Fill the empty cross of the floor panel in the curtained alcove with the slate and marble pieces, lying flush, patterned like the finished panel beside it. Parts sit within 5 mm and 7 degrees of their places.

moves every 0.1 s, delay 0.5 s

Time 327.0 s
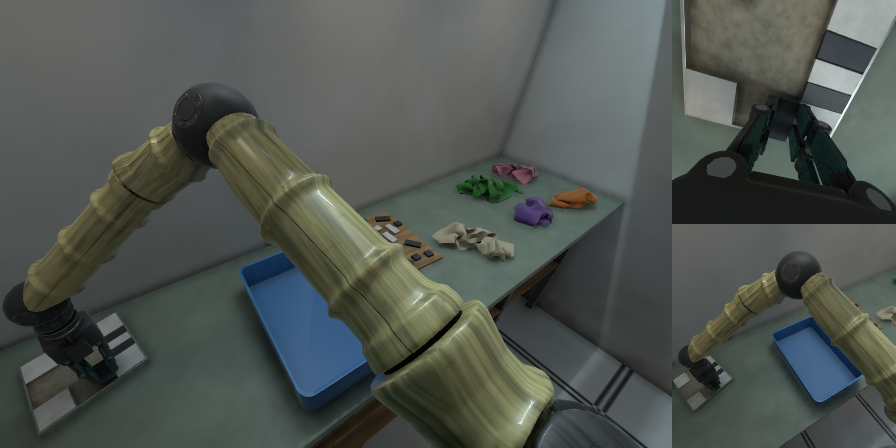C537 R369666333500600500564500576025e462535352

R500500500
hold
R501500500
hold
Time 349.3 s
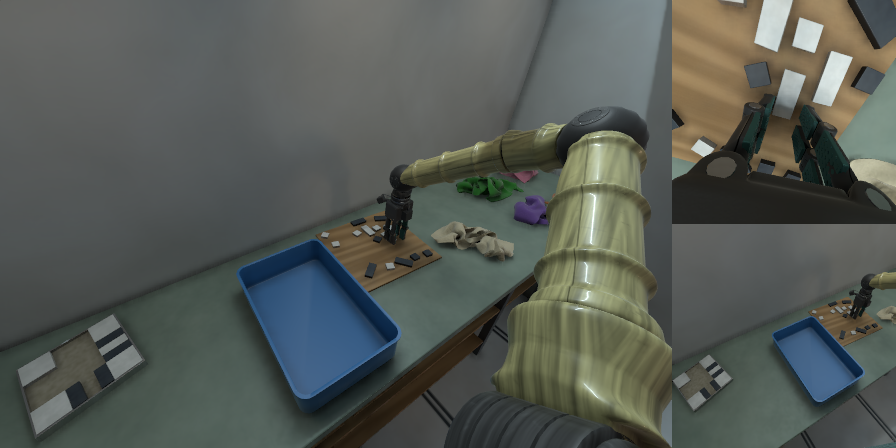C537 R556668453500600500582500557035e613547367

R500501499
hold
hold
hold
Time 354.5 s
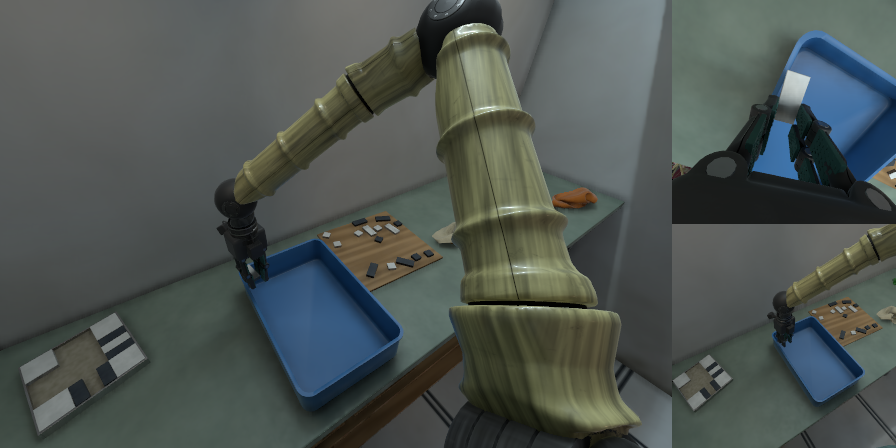C537 R447640376501600500572499569025e542508372

R454502467500498500500e454504489
R454504468500498500500e454506488
R454505468499498501500e455508487
R454507468499498501500e456510486
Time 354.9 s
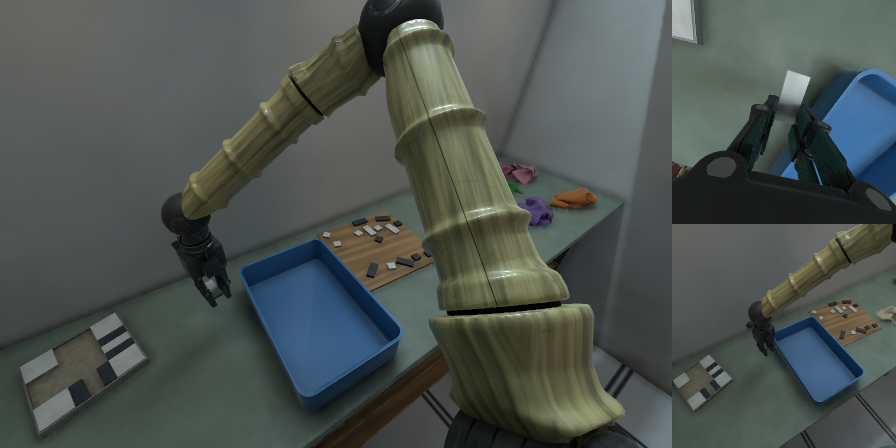C537 R426640362501600500570499571025e521508368

R455509468e455512484
R455511468500499501500e456514483
R455515469500498501500e456517483
R457518471500498501500e457520483
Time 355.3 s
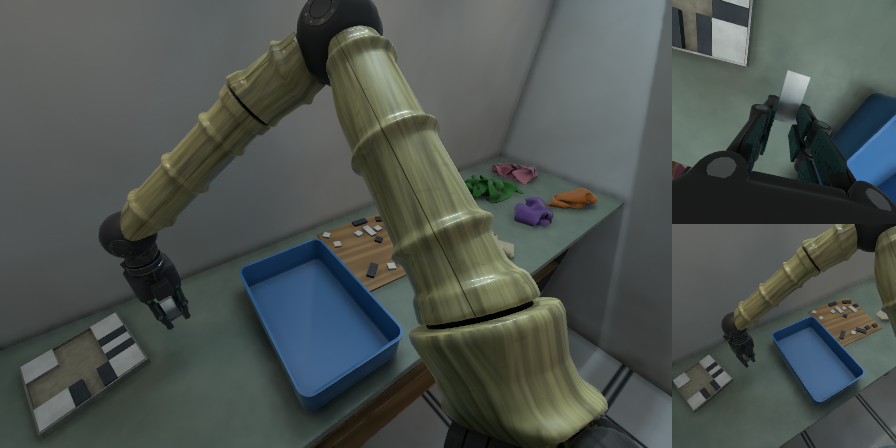C537 R406642348501600500568499573025e500510363

R462524474500498501500e461522484
R468529478e465525486
R478529485501499501500e473523490
R487527491
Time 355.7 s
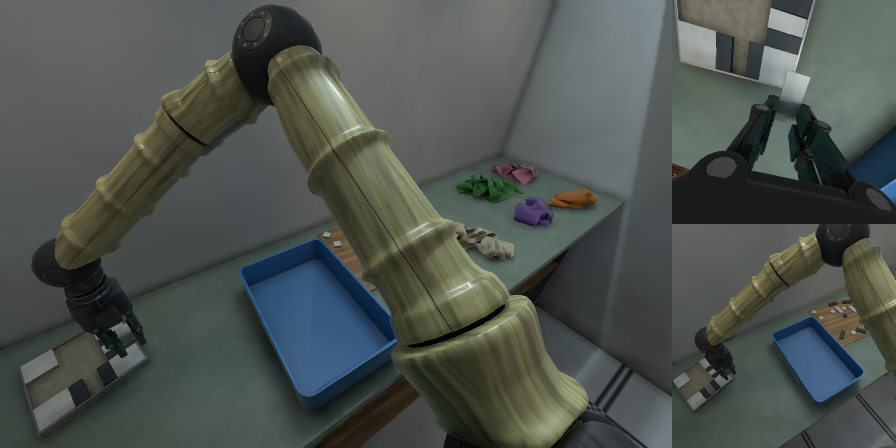C537 R387647334501600500567500575025e480517356

R494521496500499501500
R498515499
R500509501
R500505500
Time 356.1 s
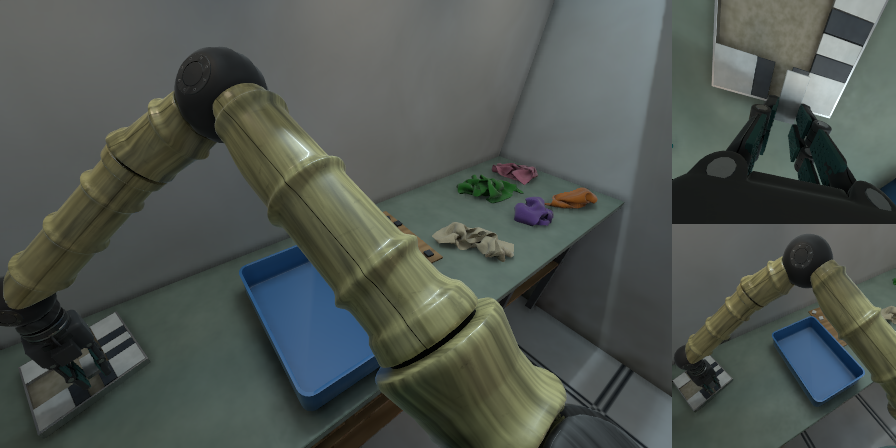C537 R374657325501600500565500576025e467524350

R500501500
hold
hold
hold
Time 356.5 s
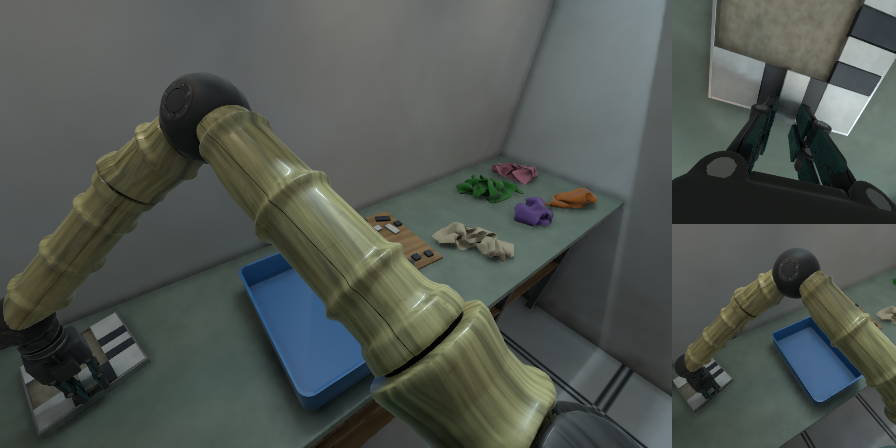C537 R371665323500600500564500577025e461532348

hold
hold
R501499501
hold
R500500500
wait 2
R500501500
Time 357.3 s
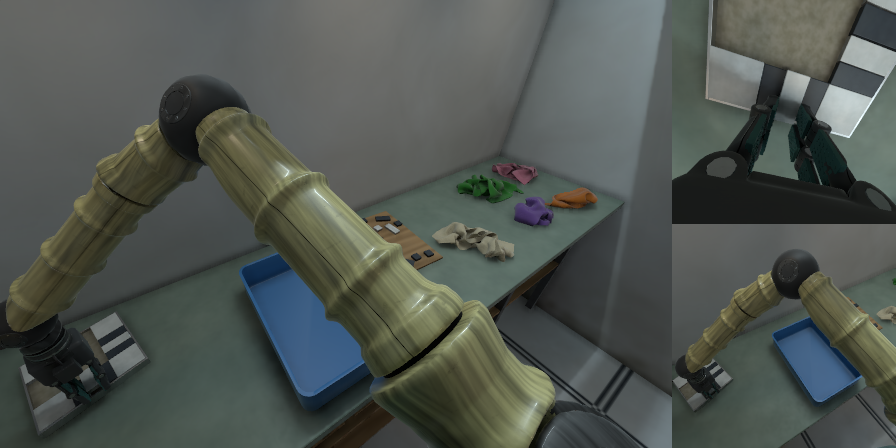C537 R371666323500600500564500577025e461532349

R500503500
R500504500
R500503500
hold
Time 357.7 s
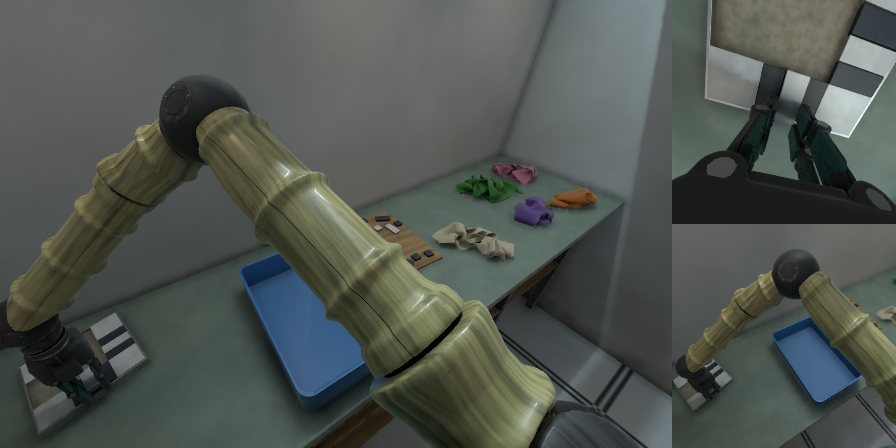C537 R371666323500600500564500577025e461532349

R501501499
hold
R500501499
hold
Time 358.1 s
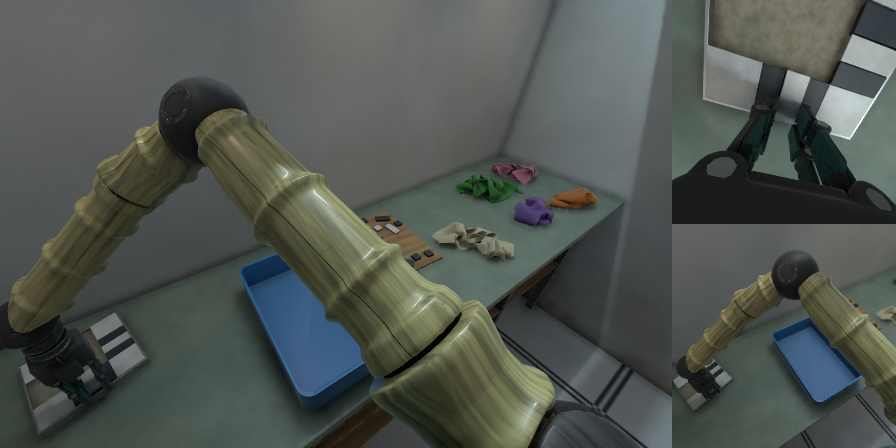C537 R371667323500600500564500577025e460533348

hold
hold
R500500500500500500510
R500500500500500500503
